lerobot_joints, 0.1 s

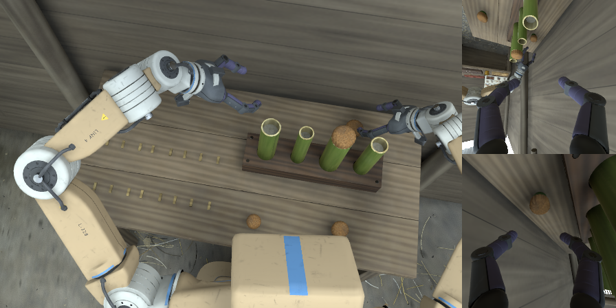R joints 108 27 -128 63 -27 34 -1, 604 -202 893, 30 51 -80, -85 52 1, 73, tips 0 -46 146, 0 44 147. L joints 139 39 -100 90 -54 35 17, 479 131 1198, 37 -64 -67, 87 50 0, 67, tips 0 42 146, 0 -41 146. Torso joints 419. Base. Camera -6 85 2091, 35 6 -94, 17 -99 0
{"right_j1.pos": 108.0, "right_j2.pos": 27.1, "right_j3.pos": -127.9, "right_j4.pos": 62.7, "right_j5.pos": -26.7, "right_j6.pos": 34.1, "right_j7.pos": -0.8, "right_grip.pos": 58, "right_thumb_x.pos": 0.0, "right_thumb_y.pos": -45.6, "right_thumb_z.pos": 146.2, "right_index_x.pos": 0.0, "right_index_y.pos": 44.2, "right_index_z.pos": 146.8, "left_j1.pos": 139.0, "left_j2.pos": 38.8, "left_j3.pos": -99.8, "left_j4.pos": 89.8, "left_j5.pos": -54.0, "left_j6.pos": 35.4, "left_j7.pos": 16.6, "left_grip.pos": 53, "left_thumb_x.pos": 0.0, "left_thumb_y.pos": 41.8, "left_thumb_z.pos": 145.8, "left_index_x.pos": 0.0, "left_index_y.pos": -41.5, "left_index_z.pos": 146.4, "t1.pos": 419.3, "forward.pos": 0.0, "left.pos": 0.0, "turn_left.pos": 0.0}

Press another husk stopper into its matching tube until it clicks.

{"right_j1.pos": 102.6, "right_j2.pos": 27.0, "right_j3.pos": -127.5, "right_j4.pos": 60.2, "right_j5.pos": -22.7, "right_j6.pos": 33.4, "right_j7.pos": -3.7, "right_grip.pos": 59, "right_thumb_x.pos": 0.0, "right_thumb_y.pos": -45.8, "right_thumb_z.pos": 146.2, "right_index_x.pos": 0.0, "right_index_y.pos": 44.6, "right_index_z.pos": 146.8, "left_j1.pos": 139.0, "left_j2.pos": 38.7, "left_j3.pos": -99.8, "left_j4.pos": 89.9, "left_j5.pos": -54.0, "left_j6.pos": 35.3, "left_j7.pos": 16.7, "left_grip.pos": 53, "left_thumb_x.pos": 0.0, "left_thumb_y.pos": 41.7, "left_thumb_z.pos": 145.4, "left_index_x.pos": 0.0, "left_index_y.pos": -42.2, "left_index_z.pos": 146.4, "t1.pos": 419.3, "forward.pos": 0.0, "left.pos": 0.0, "turn_left.pos": 0.0}
